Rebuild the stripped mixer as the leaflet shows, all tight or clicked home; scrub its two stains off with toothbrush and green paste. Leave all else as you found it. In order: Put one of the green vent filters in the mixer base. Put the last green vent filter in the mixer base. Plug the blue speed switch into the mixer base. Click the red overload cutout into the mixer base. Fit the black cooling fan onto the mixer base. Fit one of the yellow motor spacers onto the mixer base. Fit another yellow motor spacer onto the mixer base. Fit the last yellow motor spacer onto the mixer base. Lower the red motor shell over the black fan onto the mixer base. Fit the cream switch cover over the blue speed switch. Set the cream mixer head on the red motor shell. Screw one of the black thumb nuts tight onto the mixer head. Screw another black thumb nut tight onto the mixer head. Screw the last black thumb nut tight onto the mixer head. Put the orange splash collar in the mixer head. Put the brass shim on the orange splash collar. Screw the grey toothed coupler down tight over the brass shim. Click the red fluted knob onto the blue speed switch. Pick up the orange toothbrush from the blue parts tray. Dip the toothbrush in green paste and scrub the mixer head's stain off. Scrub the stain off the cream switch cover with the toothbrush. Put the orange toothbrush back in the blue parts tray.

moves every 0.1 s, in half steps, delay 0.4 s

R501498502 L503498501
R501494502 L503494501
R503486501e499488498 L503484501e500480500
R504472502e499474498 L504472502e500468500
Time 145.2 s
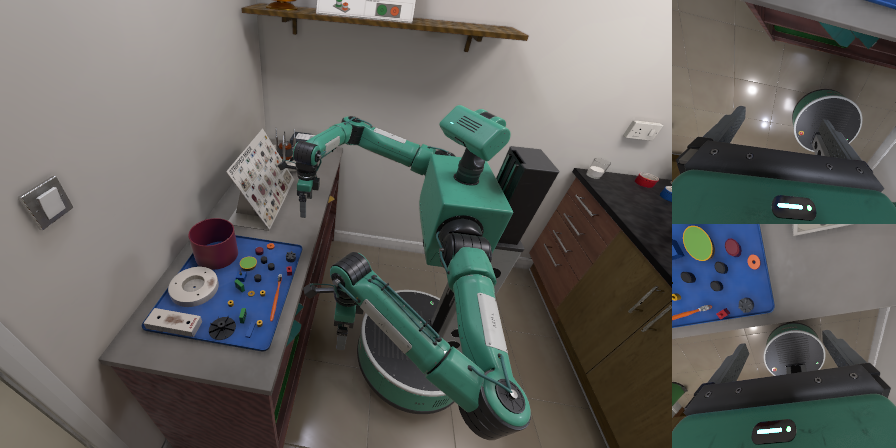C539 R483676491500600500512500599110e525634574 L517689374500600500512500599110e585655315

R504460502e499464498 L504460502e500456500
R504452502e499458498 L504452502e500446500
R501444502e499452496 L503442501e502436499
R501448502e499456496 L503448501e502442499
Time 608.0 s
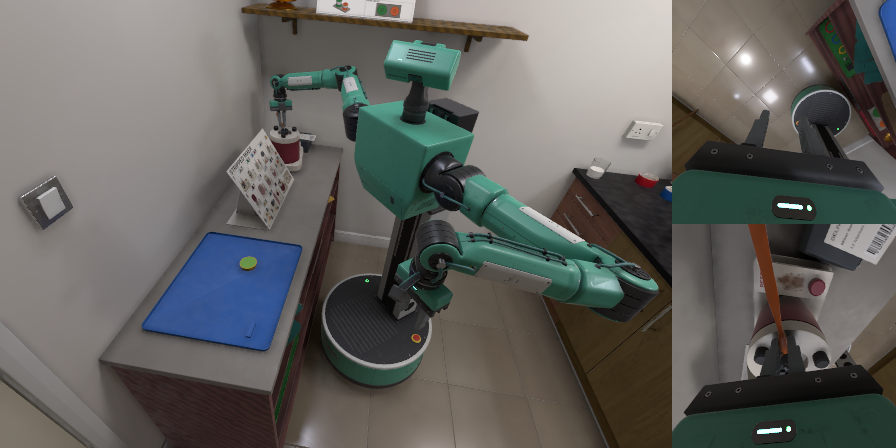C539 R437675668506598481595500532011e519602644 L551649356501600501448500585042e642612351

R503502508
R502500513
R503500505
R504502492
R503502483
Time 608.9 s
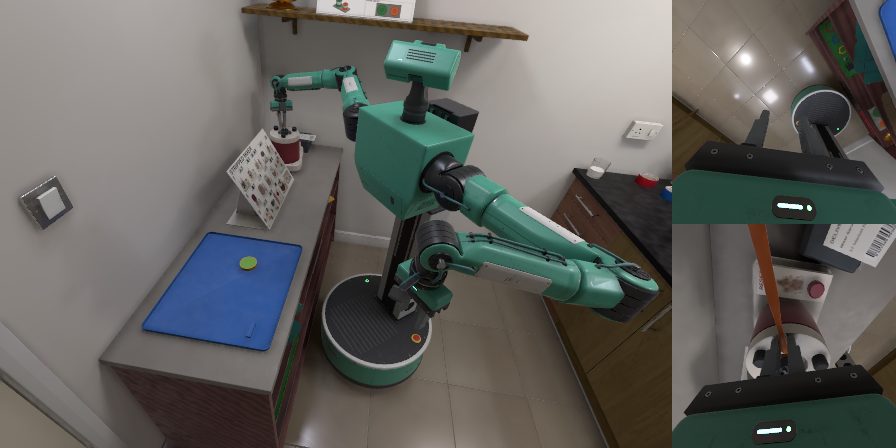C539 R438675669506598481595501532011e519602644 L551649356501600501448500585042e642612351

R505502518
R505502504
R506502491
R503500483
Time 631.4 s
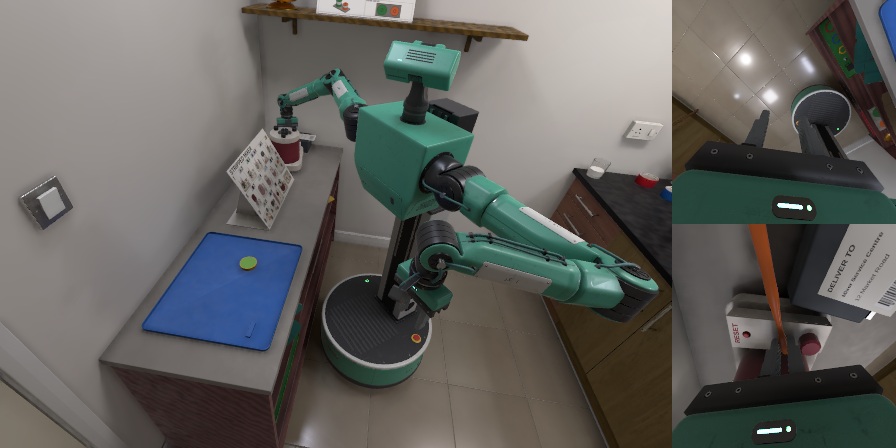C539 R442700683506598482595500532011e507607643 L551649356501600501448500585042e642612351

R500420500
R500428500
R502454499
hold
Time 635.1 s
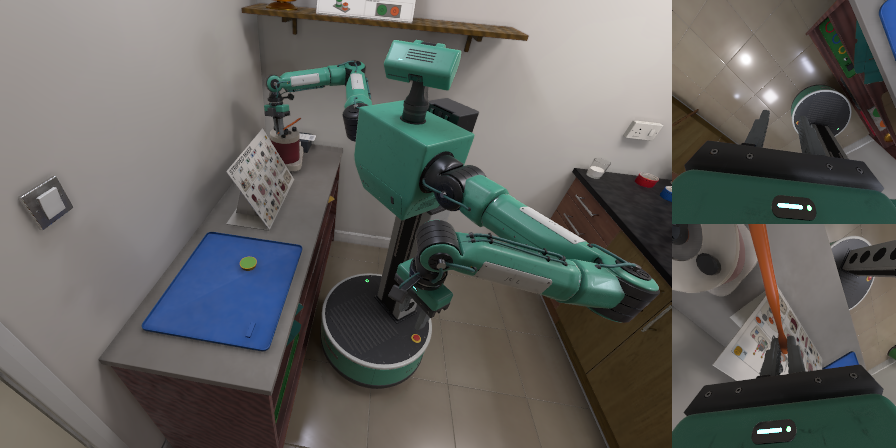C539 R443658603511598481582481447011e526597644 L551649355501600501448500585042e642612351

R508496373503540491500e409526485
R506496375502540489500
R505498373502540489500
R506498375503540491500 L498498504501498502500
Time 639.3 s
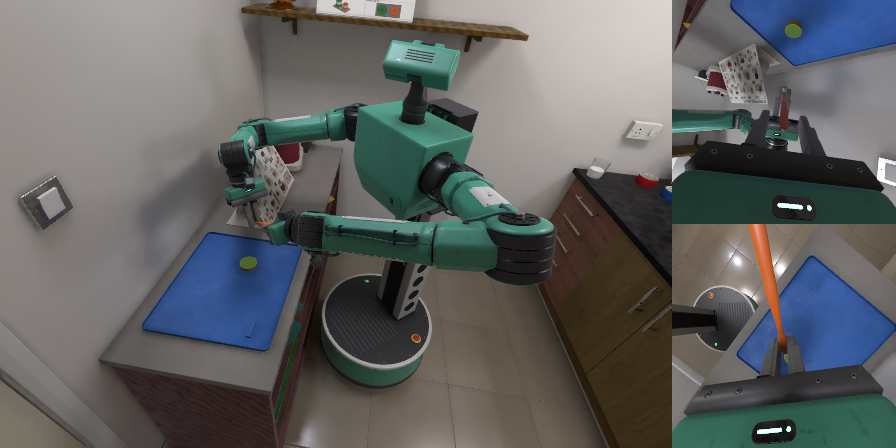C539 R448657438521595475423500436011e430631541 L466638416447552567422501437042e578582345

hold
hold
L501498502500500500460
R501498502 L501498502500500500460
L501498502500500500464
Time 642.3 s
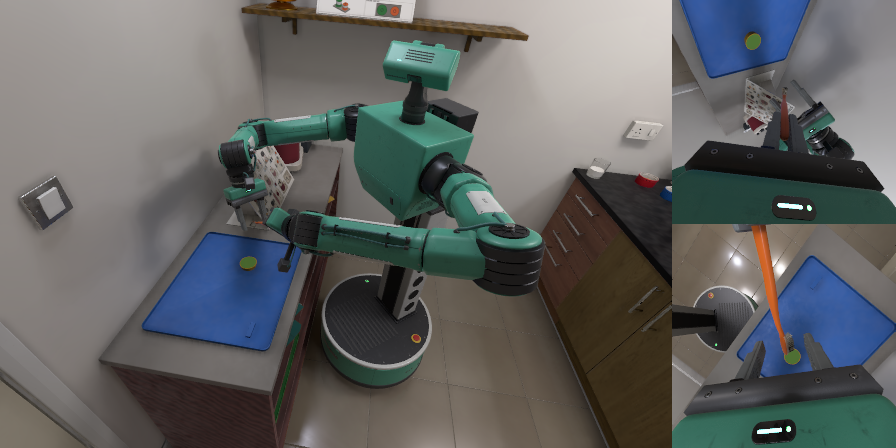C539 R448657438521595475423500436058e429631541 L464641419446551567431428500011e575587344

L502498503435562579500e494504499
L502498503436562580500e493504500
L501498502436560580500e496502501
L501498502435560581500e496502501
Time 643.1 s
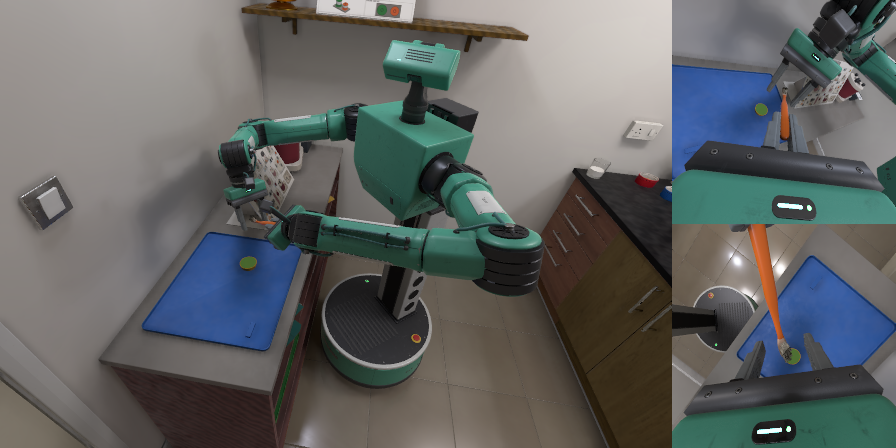C539 R448657438521595475423500436058e430631541 L464641419446551567563471572011e575587344

hold
hold
hold
hold
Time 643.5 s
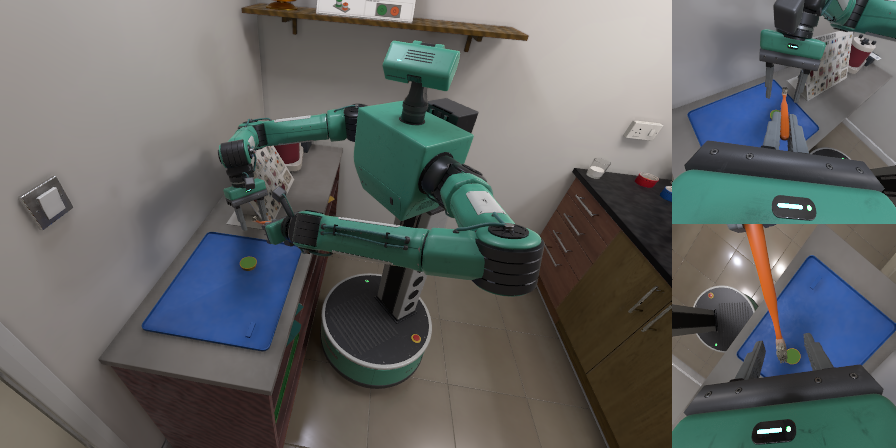C539 R448657438521595475423500436058e429631541 L464640419447551567578499562011e575587344

R504498502
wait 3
R515484487494500495468
R528470471488500489500
R534466465486500487500
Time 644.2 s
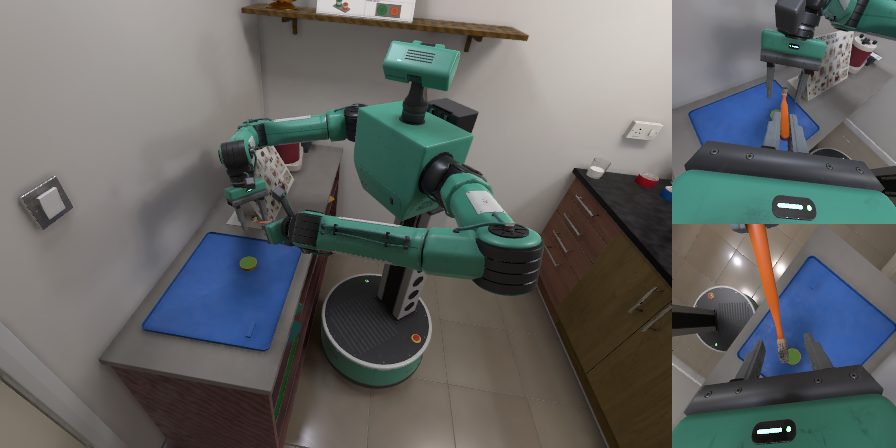C539 R448657438521595475423500436058e429631541 L464641419447552567578499563011e575587344

R534466465488500489500
R532466466486500490500
R531468467486500490500
R521480481
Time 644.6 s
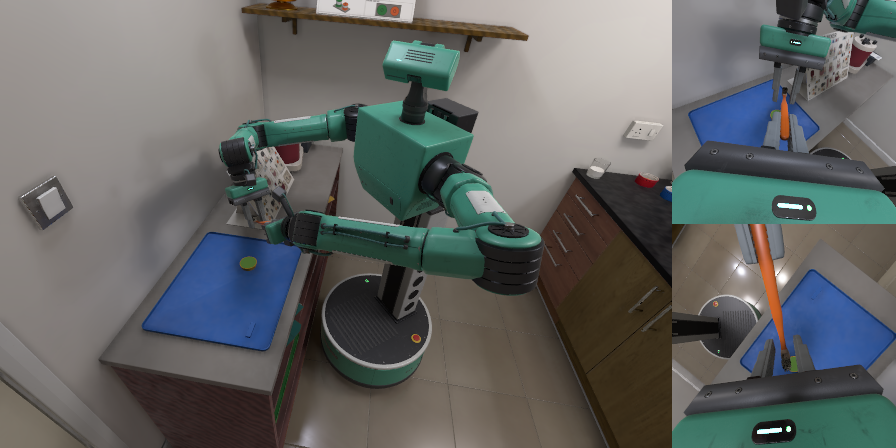C539 R452653433525592470423501436026e430631539 L464641419447552567578499563011e575587344

R508492494496500498500
hold
hold
R499498503500500500474
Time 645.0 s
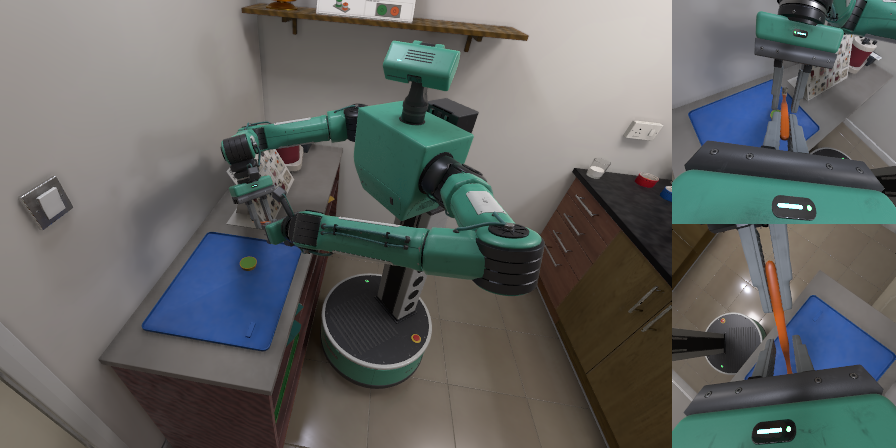C539 R458647426532587462423500436026e430632534 L464641419447552567578499563011e575587344

R498498501
hold
hold
R501498502
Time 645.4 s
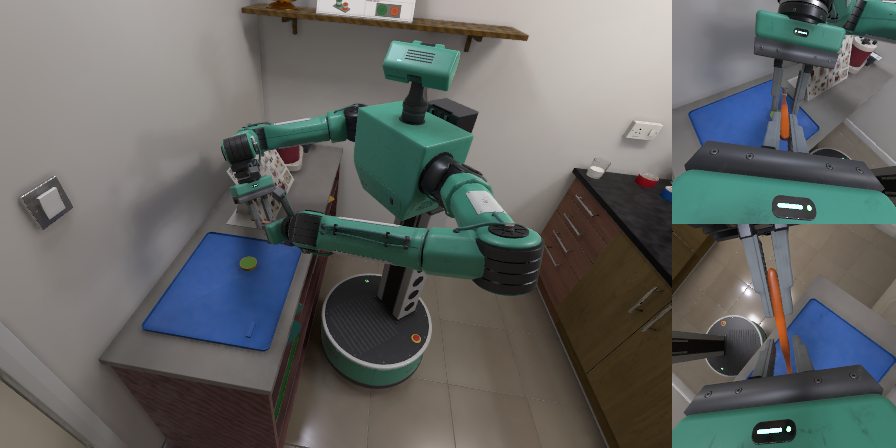C539 R459646425532586461423500436026e430632534 L464641419447552567578499563011e575587344

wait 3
L502498503500502500531
hold
hold
L501498502500500500500
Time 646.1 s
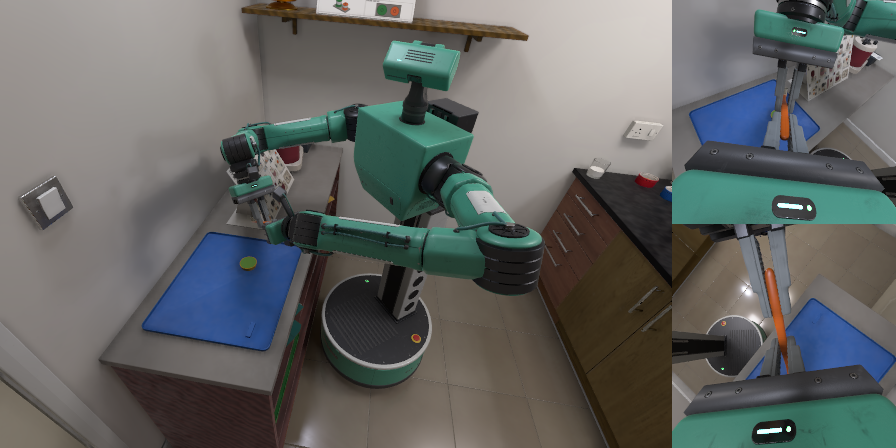C539 R458646425532586461423501436011e430632533 L464641419446551567578499563011e575587344

L512488489
L531472467
L544458451
L550454446
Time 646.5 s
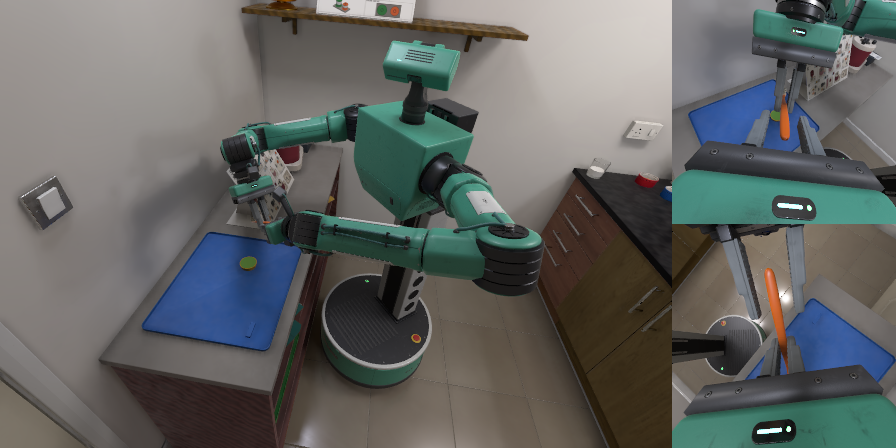C539 R458646425532586461423500436011e430632533 L464641419447551567578499562042e575587344

L547454445
L546456447
L533464460
L517482483
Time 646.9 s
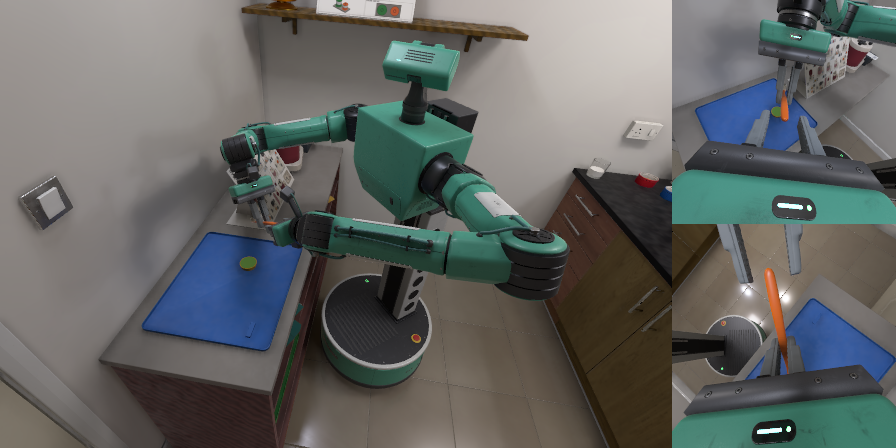C539 R458646425532586461423500436011e430632533 L471634411447551567578499563042e584587343

hold
hold
hold
hold
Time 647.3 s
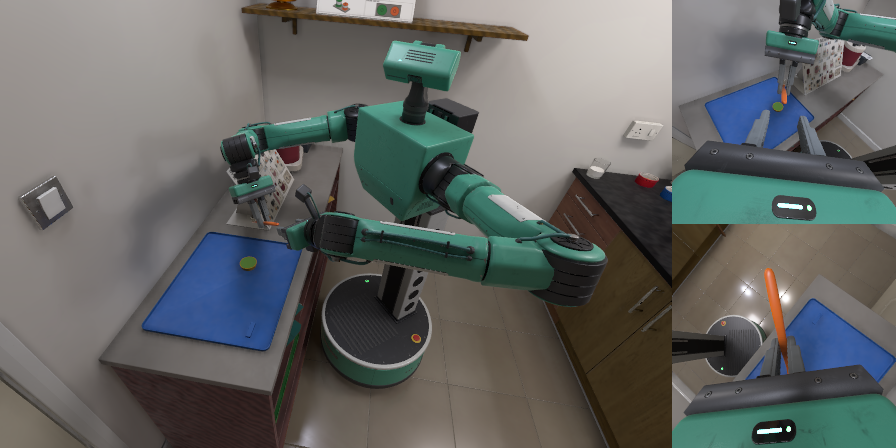C539 R458646425532586461423500436011e430632533 L479626400446551567578499563042e598589342

R504494502491470516500 L525508487499492484500
R503492501482438530500 L554518470499482467500
R504504499479422536500 L582524453496472452500
R506520501478414542500 L598532442495464440500
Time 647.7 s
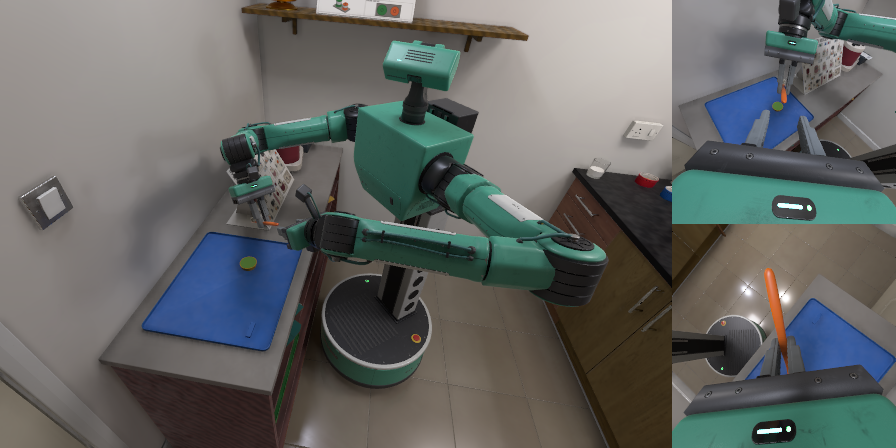C539 R458647425532586461423500436011e430632533 L479626400447551567578499562042e599589342

R506528501478408542500 L607536436493456437500
R503532501478408539500 L610538434489450437500
R503534501480406538500 L613538432485446440500
R503536501480406538500 L613536432483444444500
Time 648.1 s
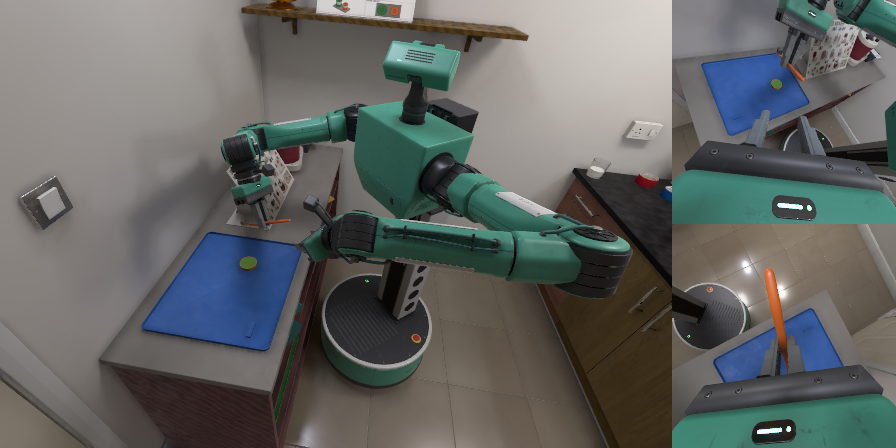C539 R459647425530589465462478410011e431631531 L492631392453566558564480574042e608586344

R504536499481406535500 L615534431479442449500
R504538499482404534500 L615532431477440453500
R504538499484404533500 L610530431475440457500
R503540501484404533500 L604528436474442462500
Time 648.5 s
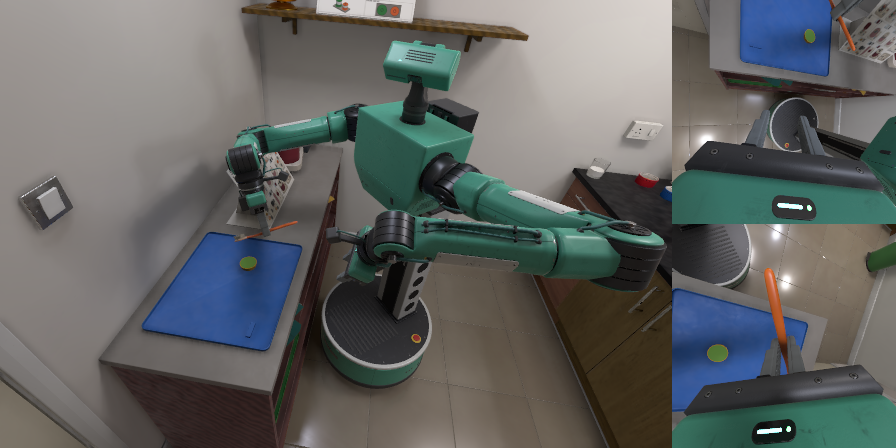C539 R459655424526592471537463415011e431633528 L516639377469588537519467593042e624586348

R502540499484402530500 L586522448476452473500
R503542501488400528500 L563514464481464479500
R503544501489400527500 L536506482489482488500
R503544501489400527500
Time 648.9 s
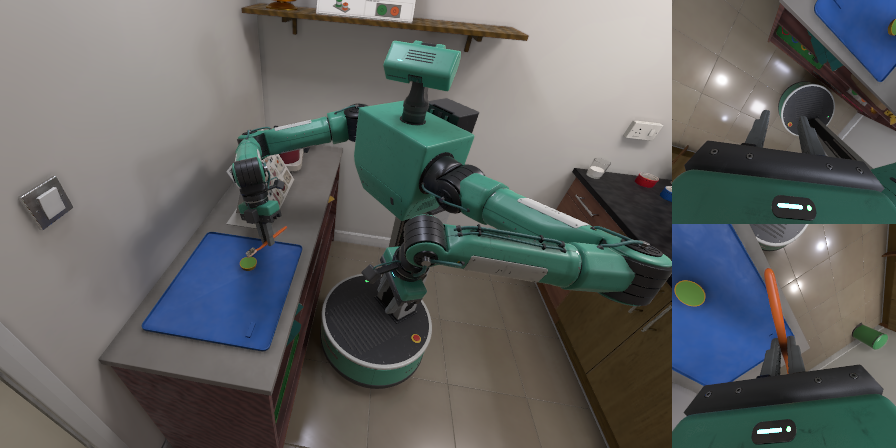C539 R460663423521595476590472467011e432635526 L540646362489599513468485594042e637597350

R503544501491400526500 L504498502499500498500
R503544501491400523500
R504544499493398522500
R504546499492400520500
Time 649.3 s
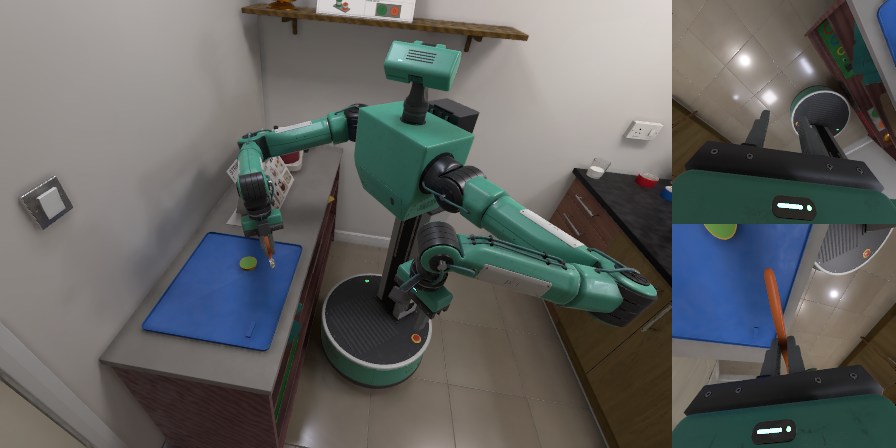C539 R461673423517597482591492541011e433636524 L551649355500600501448499585042e642613351

R504546499494398519500
R506548501497398517500 L501498504
R504548499499398516500
R504550499499398516500
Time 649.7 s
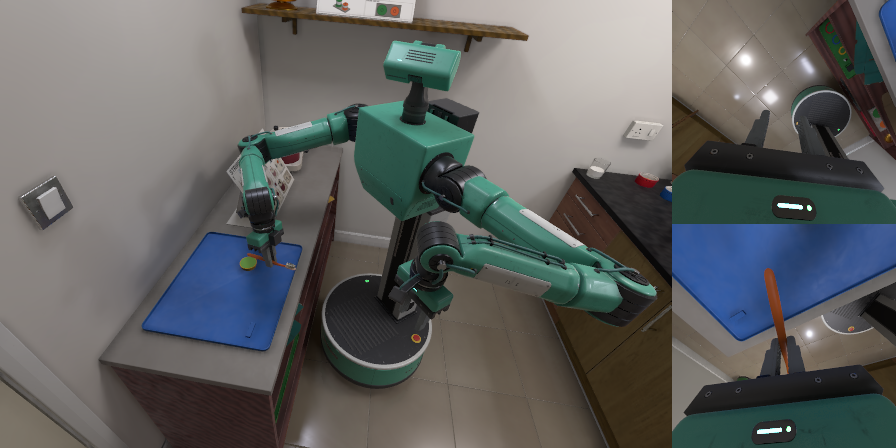C539 R461684422511598487537508592011e434637521 L551649355500600500448500585042e642614351

R503554501500396514500
R503556501501398512500
R504558499502398511500
R504562499504402509500
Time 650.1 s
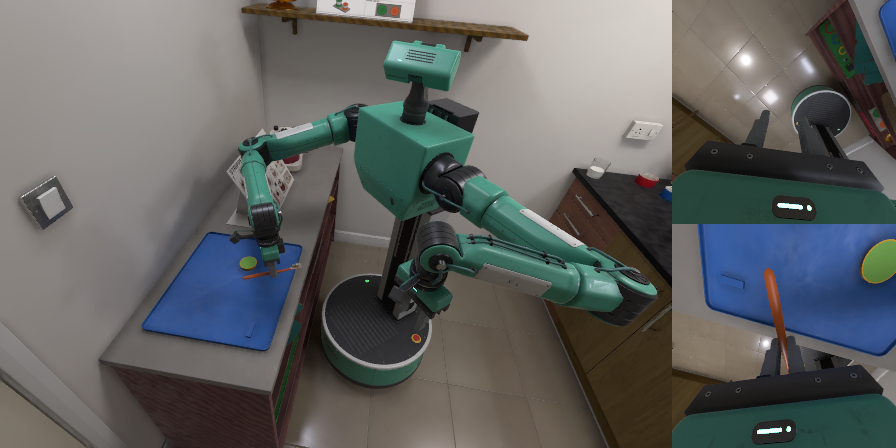C539 R462695421507599492462510592011e435638517 L551649355500600500448500585042e642613351

R504560499502418506500
R501552502502442503500
R502530503501470502500
hold
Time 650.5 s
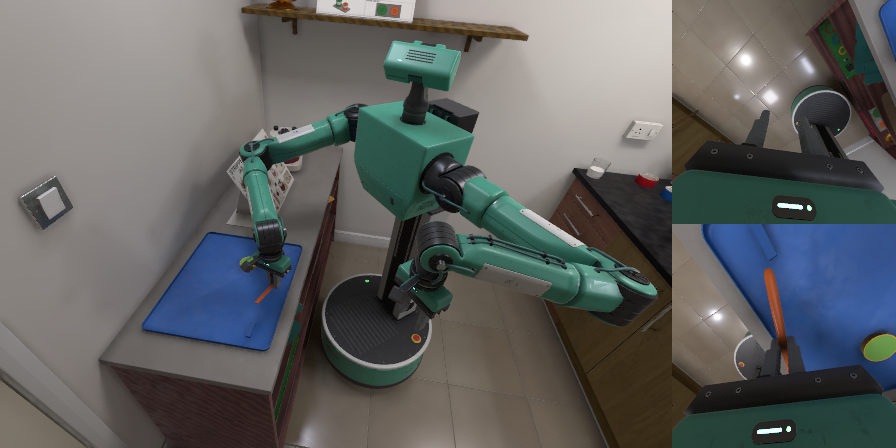C539 R462708421502600498408503539011e437639513 L551649355500600500448500585042e642613351

hold
R499498503
hold
hold
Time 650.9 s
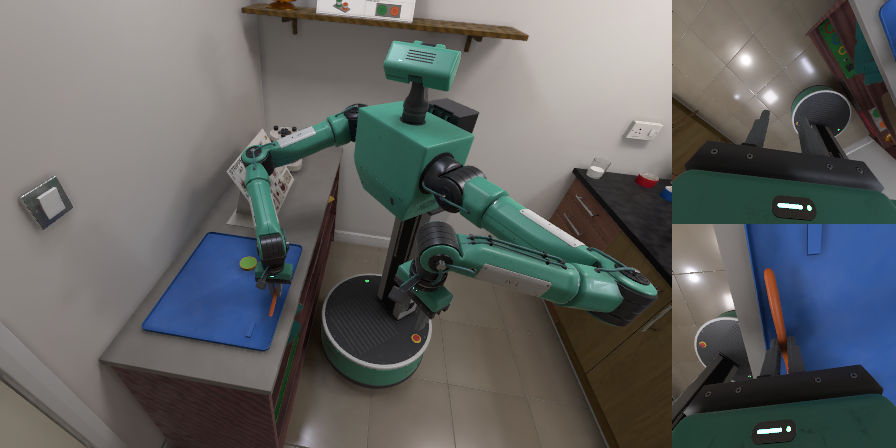C539 R463717421500600500400500504011e439642509 L551649355500600500448500585042e642613351

R499514503501500502500
R499530503499498503500
R499528503
R499516503
hold
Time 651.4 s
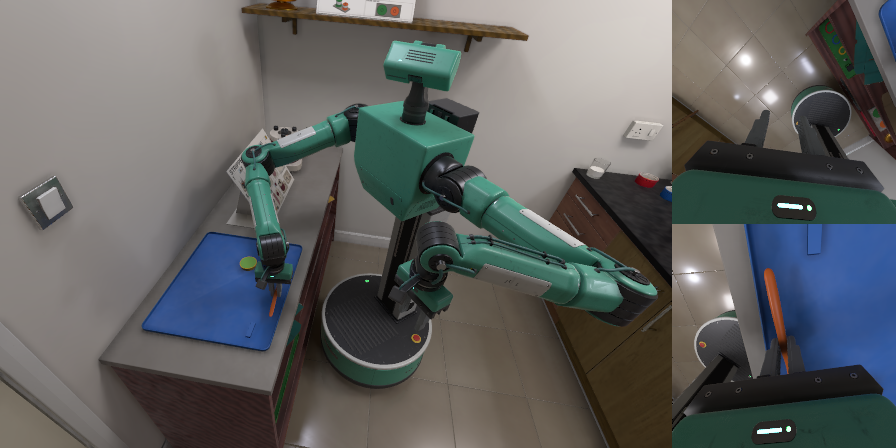C539 R463717421500600500400500504011e439642509 L551649355500600500448500585042e642613351

R501502502
hold
hold
R501498502
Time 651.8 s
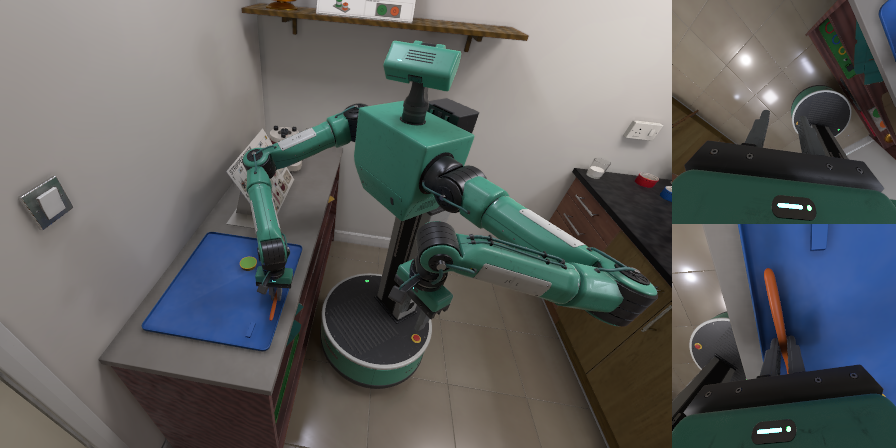C539 R462723421499600500400499503011e440644509 L551649355500600500448500585042e642613351

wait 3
R499498503500500500510
R499498503500500500509
hold
hold
R501484502
R501446502
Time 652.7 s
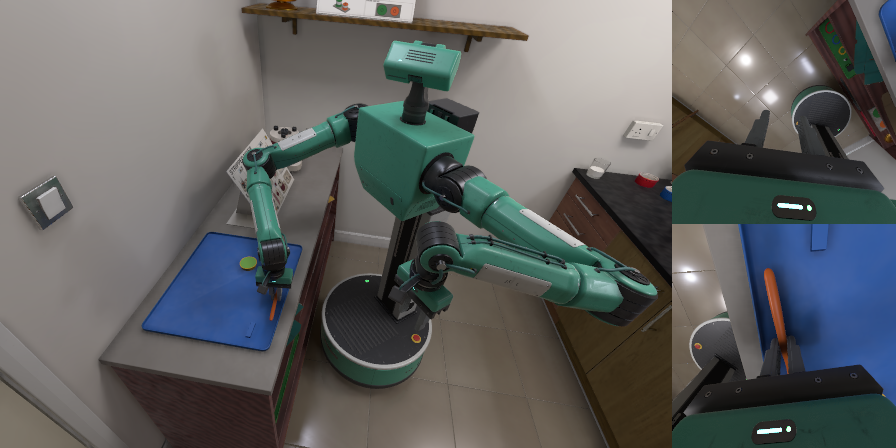C539 R462723421499600500400499503012e440644509 L551649355500600500448500585042e642613351

R501412502
R499400503
R501400504
R499400503
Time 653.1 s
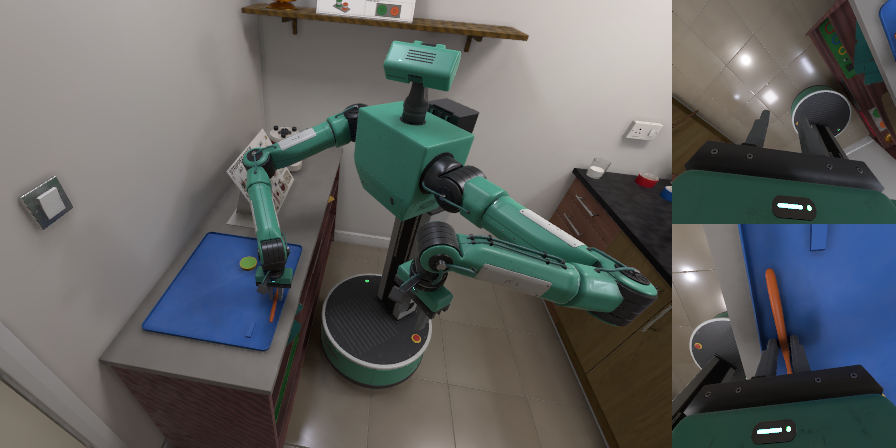C539 R462722421499600500400499503020e440644509 L551649355500600500448500585042e642613351

R499416503
R501454502
hold
R501498502
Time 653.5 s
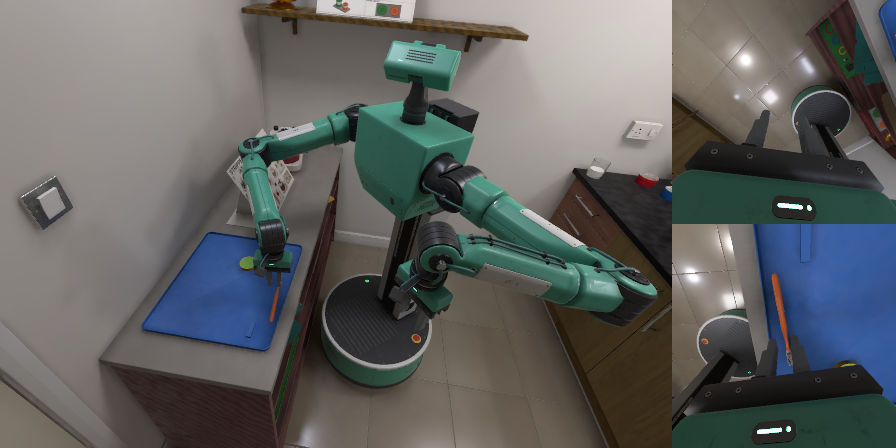C539 R462702421499600500400499503020e436633510 L551649355500600500448500585042e642613351

R499498503
hold
hold
hold
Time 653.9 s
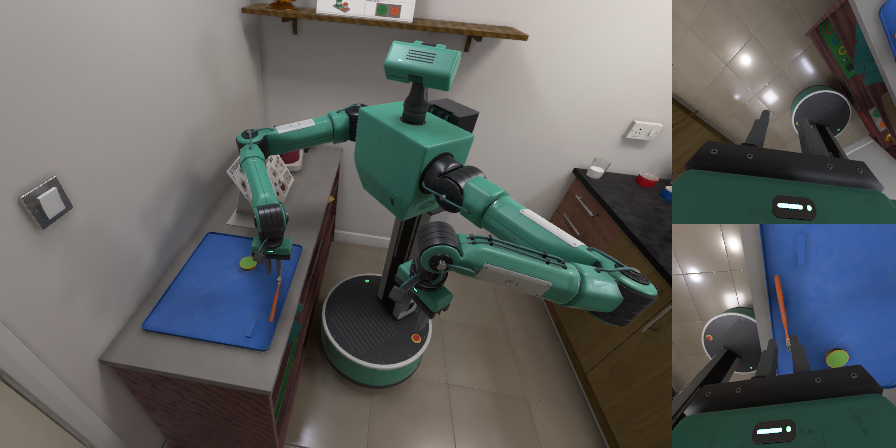C539 R463691421499600500400499503020e435627510 L551649355500600500448500585042e642613351

hold
hold
hold
hold
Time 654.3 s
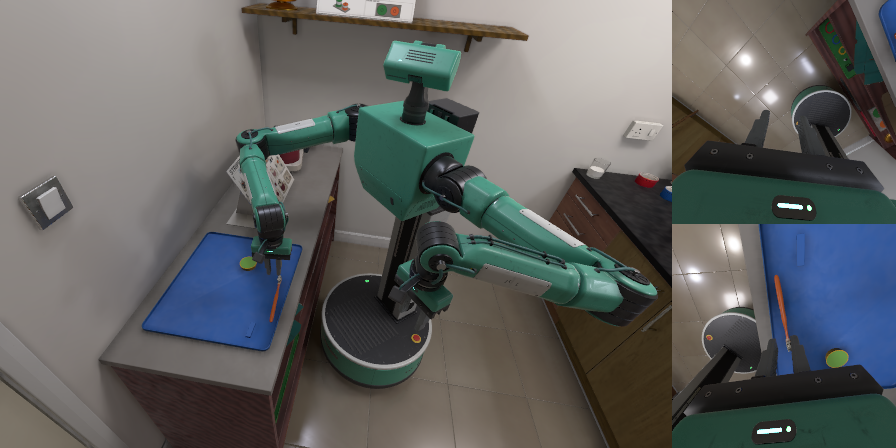C539 R463690421499600500400499503020e435627510 L551649355500600500448500585042e642613351

hold
hold
hold
hold
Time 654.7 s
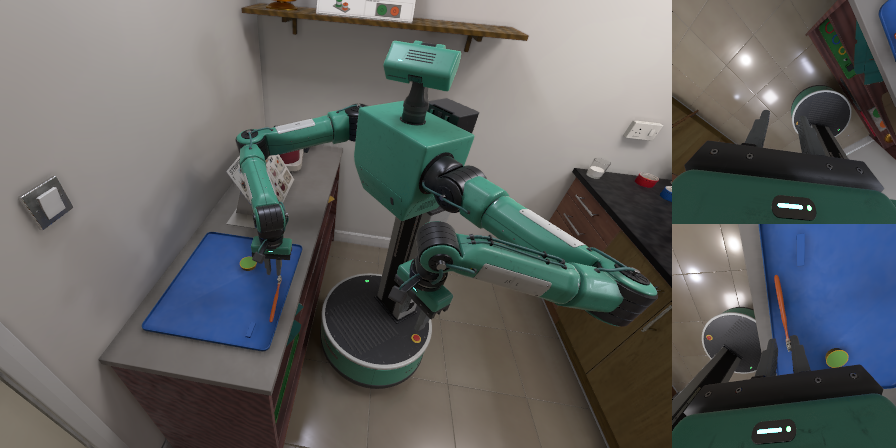C539 R463690421499600500400499503020e435627510 L551649355500600500448500585042e642613351

done
